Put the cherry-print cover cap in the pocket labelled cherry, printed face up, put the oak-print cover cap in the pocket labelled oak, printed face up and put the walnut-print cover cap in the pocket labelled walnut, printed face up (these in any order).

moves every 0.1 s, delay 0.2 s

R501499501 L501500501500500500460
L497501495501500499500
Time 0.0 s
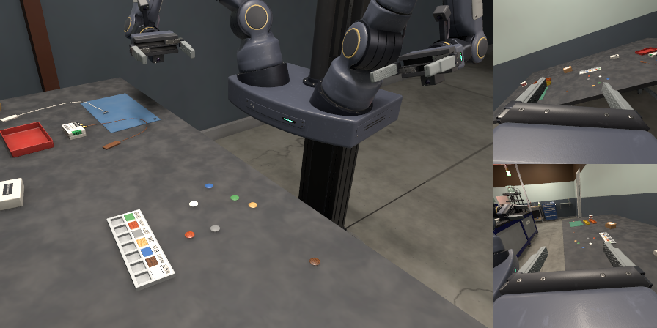C531 R457569487549507413413500451110e452496568 L574559433420507440446537576110e598481474

L492504487504501497500
R500500500 L486508477507501495500
L482511467509501493500
L479514461510501492500
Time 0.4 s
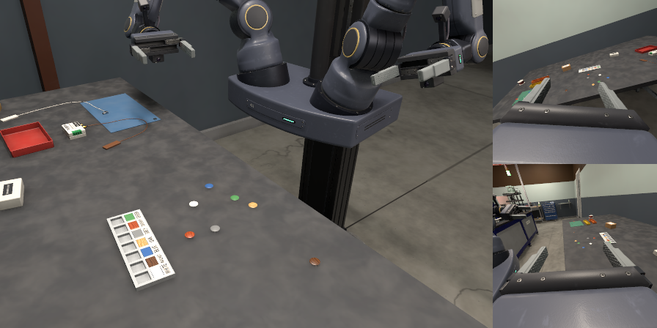C531 R457569487549507413413500451110e452496568 L570561427420514442449534579080e597480478

L477516459511501491500
L477517458511501491500
L477517459511501491500
L477519459512501490500
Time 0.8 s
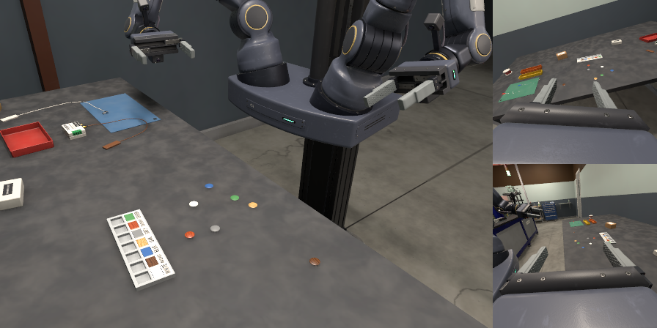C531 R457569486549507413413500451110e452497568 L561567411421531447454528584070e599480478

L477519459511501491500
L477519459511501491500
L478520460511501491500
L478521460511501491500
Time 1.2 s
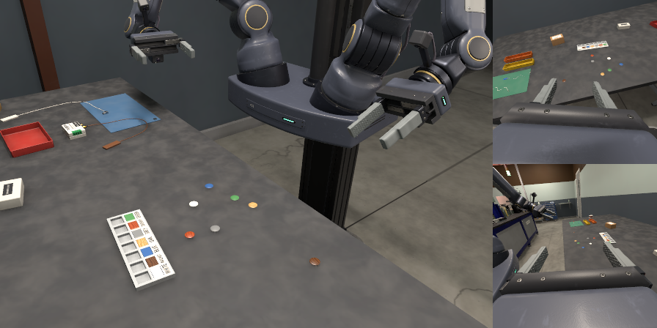C531 R457569486549507413413500451110e452496568 L551576393425549456460519590070e598483467

L478522461511502491500
L478523464511502491500
L480524467510501491500
L483522474508501493500
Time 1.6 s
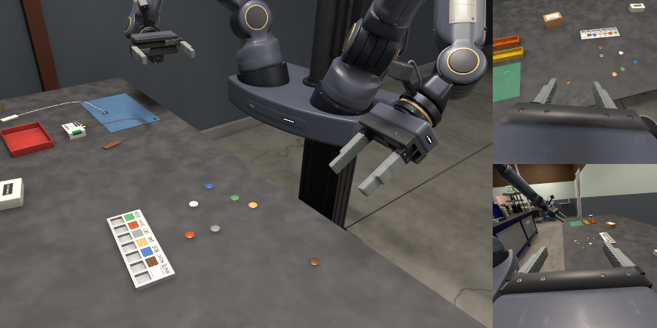C531 R457569486549507413413500451110e452496568 L540587374433568470465507594070e588491445

L487520483507500495500
L492515491504500497500
L496510496501500498500
L498505499
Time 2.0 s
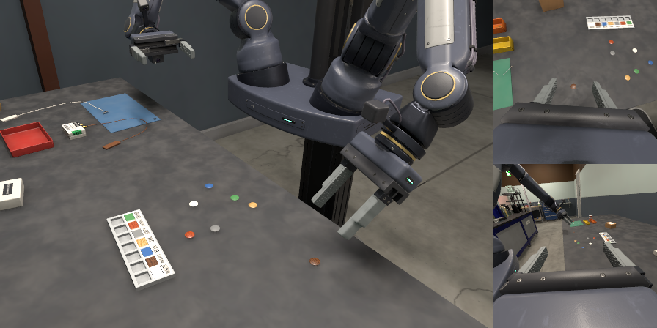C531 R457569486549507413413500451110e452496568 L533596365438576478467500594070e579498435

L499502501
hold
hold
hold
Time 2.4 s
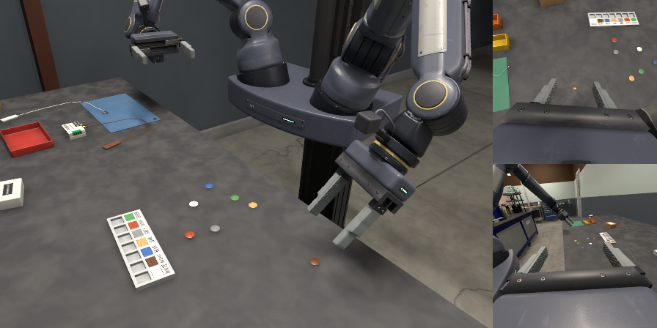C531 R457569486549507413413500451110e452496568 L533597365439576478466500594070e578499434

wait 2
L501499501
L501498502
hold
L501499501
hold
L500502500500500500466
L497510500
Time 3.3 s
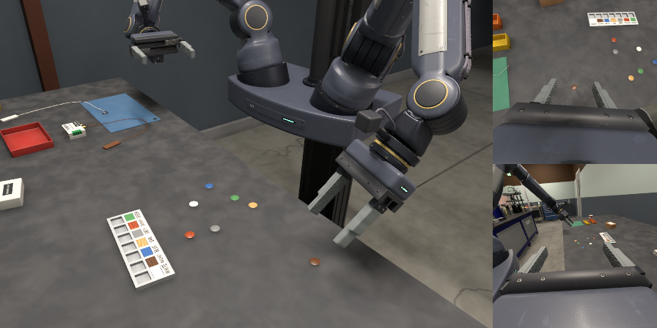C531 R457569486549507413413500451110e452496568 L533597365439576478466500594070e578499434

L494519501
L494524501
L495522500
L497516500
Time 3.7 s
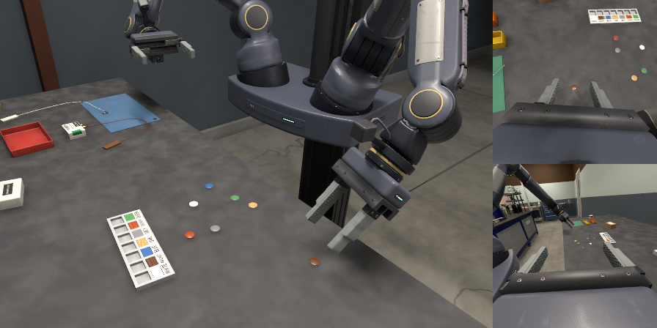C531 R457569486549507413413500451110e452496568 L531602365439576478466500594053e577501432

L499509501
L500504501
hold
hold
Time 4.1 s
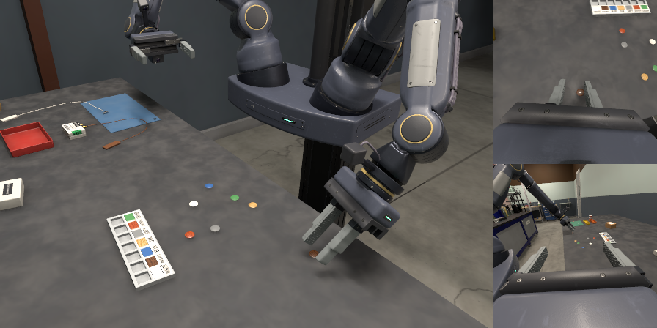C531 R457569486549507413413500451110e452496568 L530609365439576478467500594036e577506428

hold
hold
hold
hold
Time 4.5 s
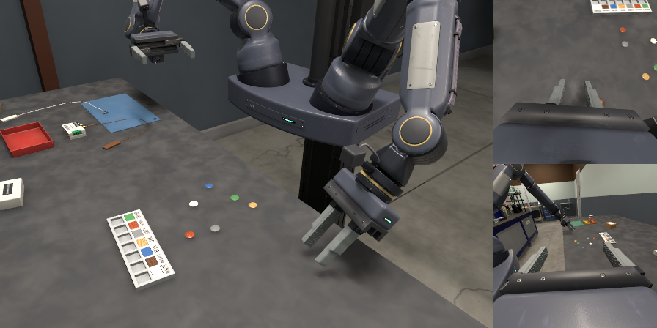C531 R457569486549507413413500451110e452496568 L530610365439576478466500594036e577506428

L501498509500501500500
L502496519
L503494528500501500500
L503495533500502499500
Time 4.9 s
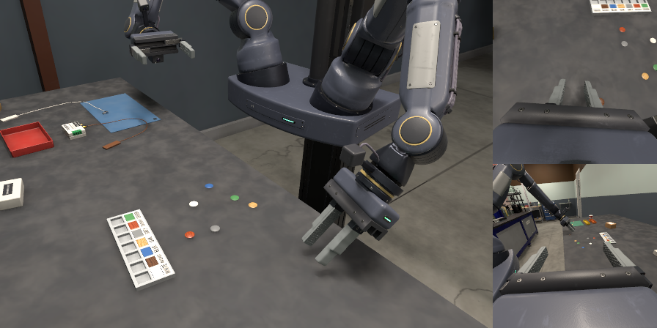C531 R457569486549507413413500451110e452496568 L530610366439576479467500594036e577505428

L502498530501502499500
L501502522501502500500
L501503513
L501502505
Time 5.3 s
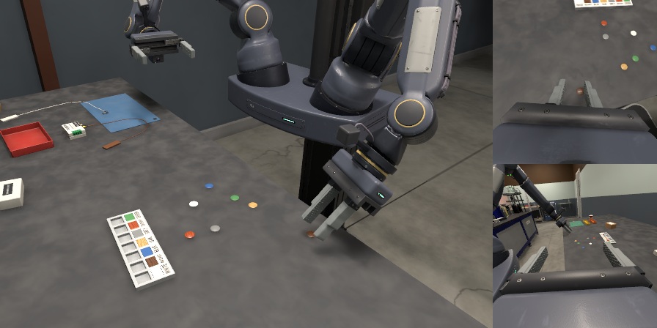C531 R457569487549507413413500451110e452496568 L531608379439577480469500595036e581500434

L500502501
L500502500
hold
hold
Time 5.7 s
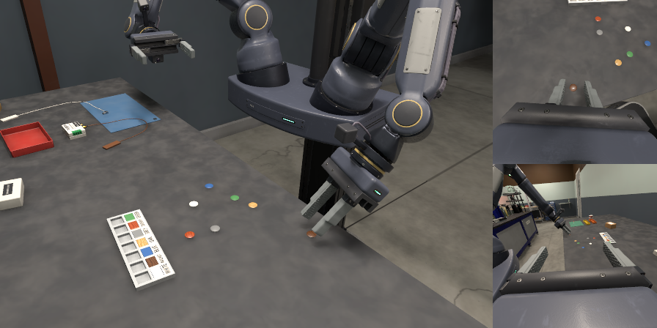C531 R457569486549507413413500451110e452496568 L531610382439577481470500595036e582499434

hold
L500500500
L499501500
L498502499
L499503499
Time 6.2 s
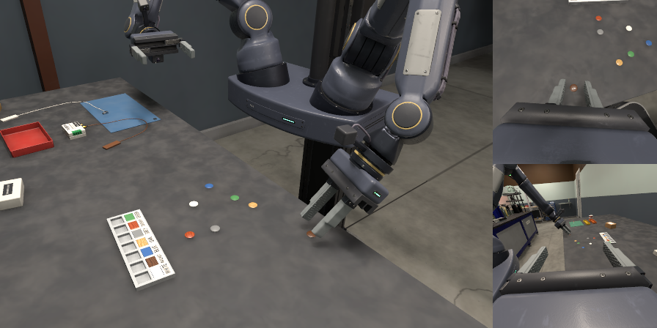C531 R457569486549507413413500451110e452496568 L531610381439577481470499595036e581500434

L499503499499500500500
L499503500
L500502500
L500502501
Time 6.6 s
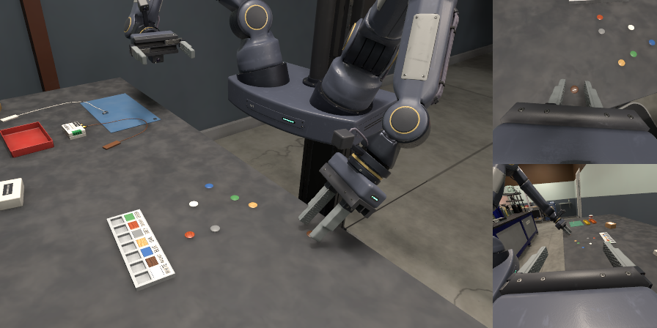C531 R457569486549507413413500451110e452496568 L530612381439577481470500595036e581501432

L500502501
L500502501
L501502501
L501502501
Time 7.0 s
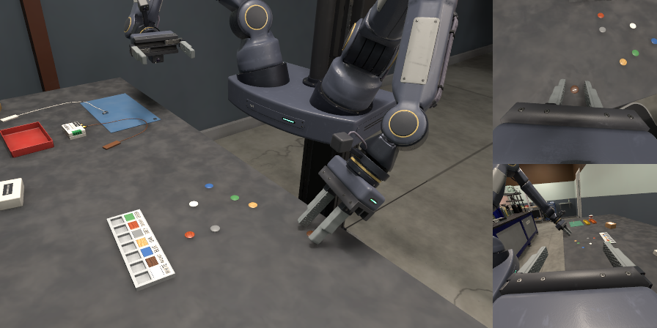C531 R457569486549507413413500451110e452496568 L530613381439577481470500595036e581502431

L500502501
L500499501
hold
hold
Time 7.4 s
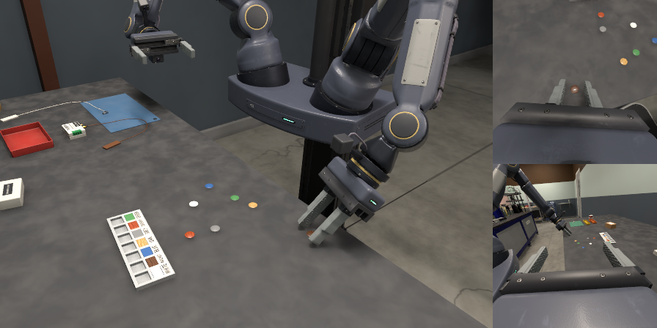C531 R457569487549507413413500451110e452496568 L530613381439576481470500595036e581502431

hold
hold
hold
L501499500500500500477
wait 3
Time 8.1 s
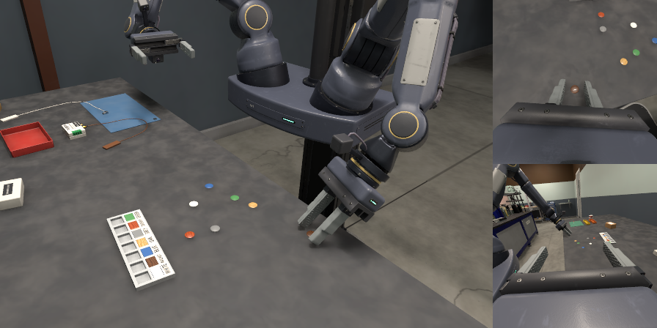C531 R457569486549507413413500451110e452496568 L530613381439577481470500595036e581502431

hold
hold
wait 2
L495491500500501500500
L488483497
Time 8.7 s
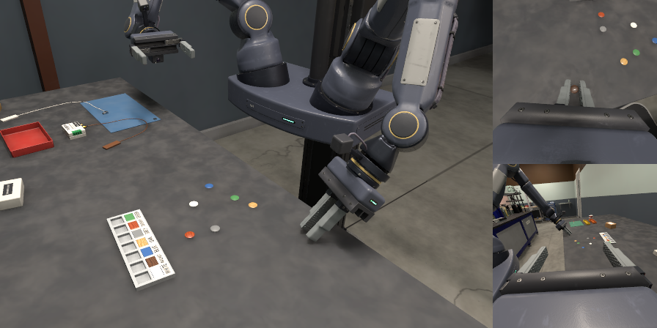C531 R457569486549507413413500451110e452496568 L530613381439577481470500595016e581502431

L475481493
L464482489500501500500
L457485487
L453489486500501500500
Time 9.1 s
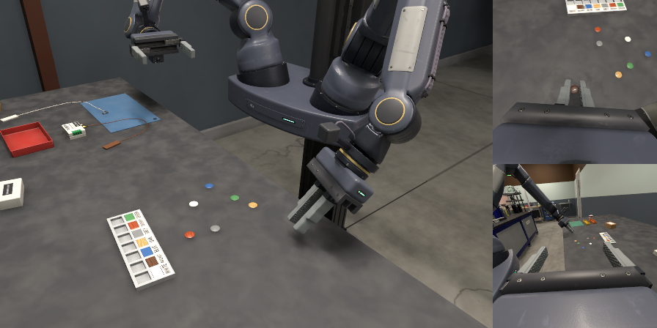C531 R457569486549507413413500451110e452496568 L522607378439577482471500596016e578500433

L453492485499501500500
L452494485499501500500
L452496486
L451497486500501500500
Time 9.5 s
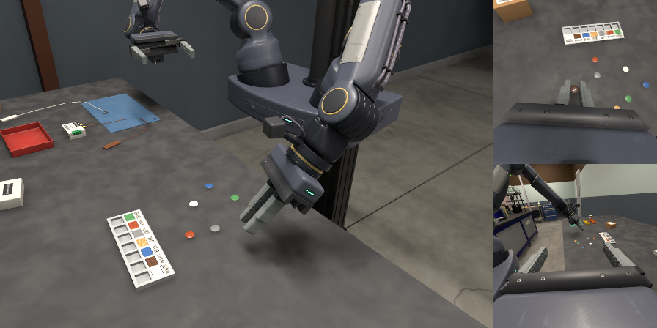C531 R457569486549507413413500451110e452496568 L501603372439577483473500596016e564503432

L452498485
L451500485
L455503486499501501500
L459505487
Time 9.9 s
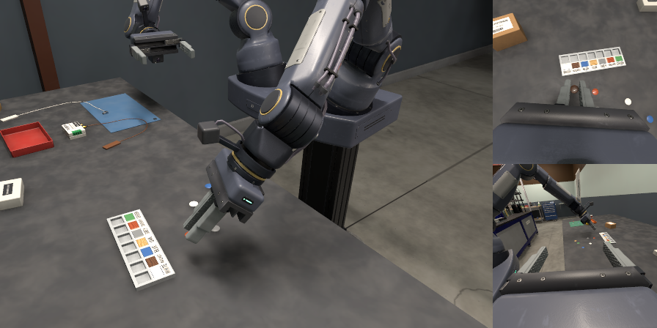C531 R457569486549507413413500451110e452496568 L479602365439577484474500597016e549511431

L469508490
L478510494
L490509496
L498507499500500500500
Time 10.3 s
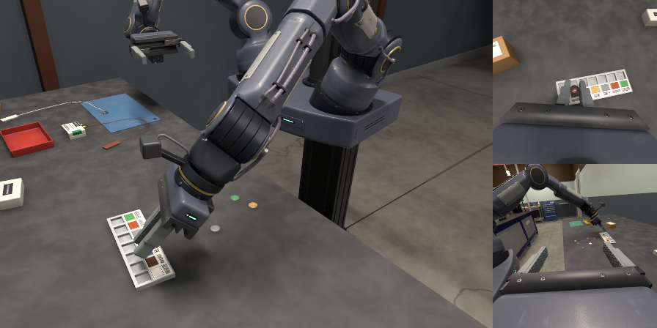C531 R456569486549507413413500451110e452496568 L462605360438577484476500597016e536523429

L501504500
hold
L501500500
hold
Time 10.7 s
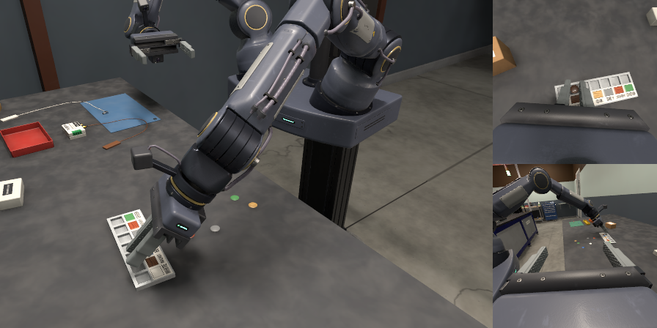C531 R457569487549507413413500451110e452496568 L460608359438577484476500597016e534528428

hold
L501499501
hold
L500501501
L500504500
L500505500
L500504500500500501500
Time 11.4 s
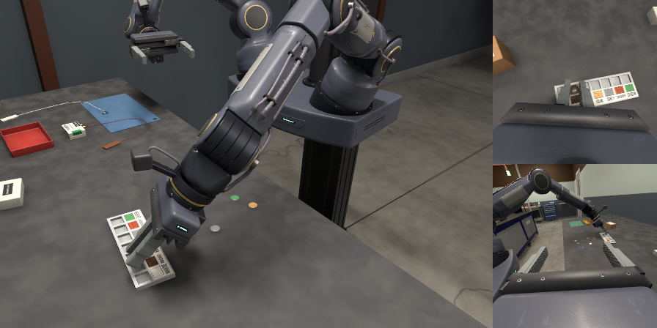C531 R457569487549507413413500451110e452496568 L460609359438577484476500597016e534528428

L501503500
L501502500
hold
L501500501
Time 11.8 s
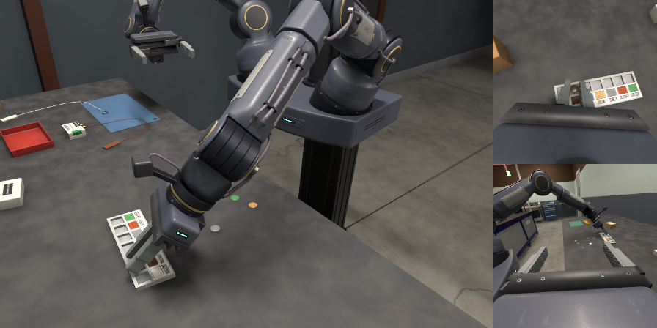C531 R457569486549507413413500451110e452496568 L460611359438577484476500597016e534530427

hold
hold
hold
L501499501500500500510
L501499501500500500509
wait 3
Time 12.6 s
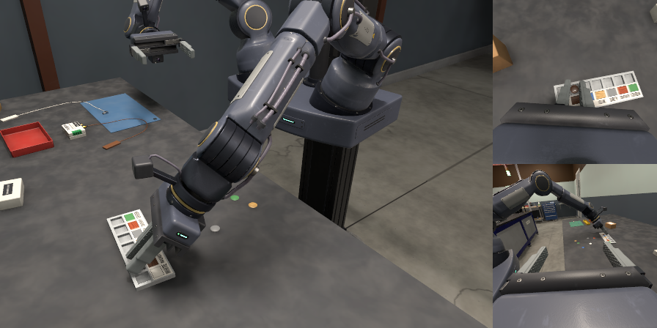C531 R457569487549507413413500451110e452496568 L460611359438577484476500597017e534530427

hold
hold
hold
L504491504500501500511
L510482510500502500500
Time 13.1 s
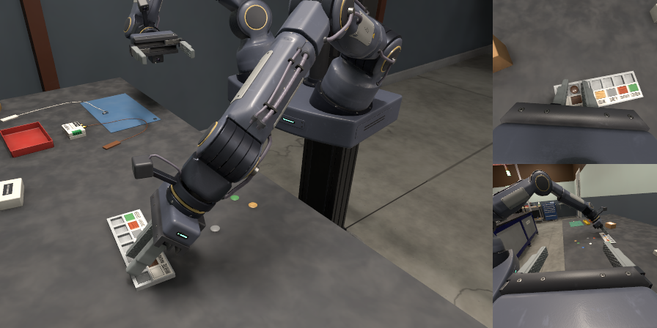C531 R457569487549507413413500451110e452496568 L460611359438577484476500597025e534530427

L521479520500504500500
L531483529500505500500
L535488533500505500500
L538492536500505499500
